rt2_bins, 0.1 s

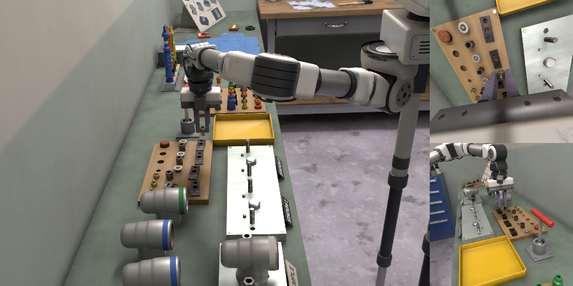R 714 -127 129, 1 -1 -100, -100 0 -1, 16. Base. Camera 600 1145 746, 6 -88 -46, -100 -4 -5

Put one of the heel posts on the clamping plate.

0 109 120 131 129 128 128 254 128 128 128
